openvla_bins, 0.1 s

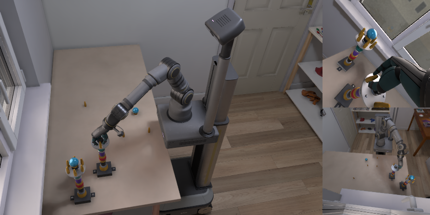R -294 173 1469, -5 71 70, -97 12 -19, 10, tips 11 23 104, 13 55 105, 6 37 55. Base. Camera 1453, 5 -71 -70

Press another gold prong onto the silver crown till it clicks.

129 120 120 128 128 128 38 128 128 128 128 128 128 127 128 128 128 128 128
